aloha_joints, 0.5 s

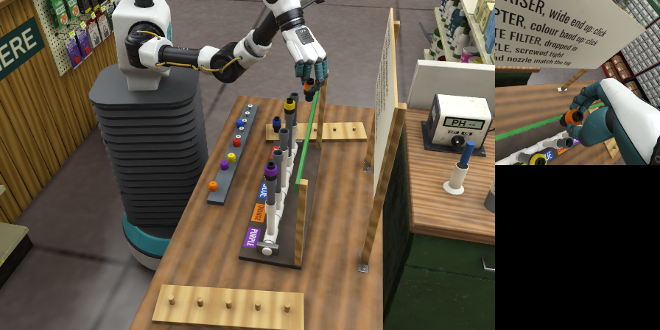R joints 95 27 56 -19 -110 18, 539 -554 365, 0 -1 -100, 54 -84 1, 20, tips 14 29 124, 24 64 125, 6 64 125, -10 42 56, -22 42 51. Torso joints 267. Base. Camera 405 -1481 906, -2 76 -65, 100 0 -3
[1.654, 0.479, 0.980, -0.327, -1.926, 0.314, 0.21, 0.014, 0.029, 0.124, 0.024, 0.064, 0.125, 0.006, 0.064, 0.125, -0.010, 0.042, 0.056, -0.022, 0.042, 0.051, 0.267, 0.000, 0.000, 0.000]

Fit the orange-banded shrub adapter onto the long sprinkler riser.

[1.510, 0.770, 1.091, -0.021, -1.901, 0.201, 0.06, 0.017, 0.046, 0.119, 0.023, 0.055, 0.122, 0.006, 0.056, 0.122, -0.011, 0.042, 0.057, -0.021, 0.041, 0.051, 0.267, 0.000, 0.000, 0.000]
